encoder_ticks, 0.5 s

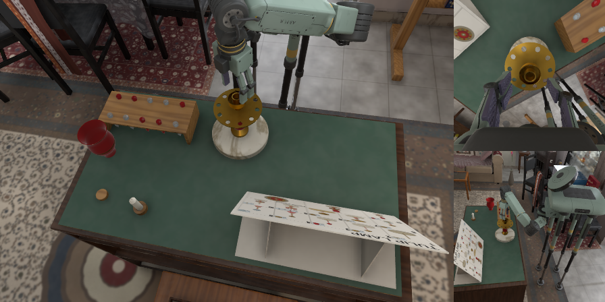R joints -72 110 54 111 56 113 153, 576 72 262, -1 0 -100, -42 -91 0, 67. Torso joints 609. Base. Camera 1076 306 920, -41 -25 -88, -37 93 -9
1225,3296,2668,3307,2686,3338,3786,67,609,0,0,2048

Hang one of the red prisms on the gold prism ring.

1225,3297,2667,3308,2686,3338,3785,67,609,-4,-23,2047
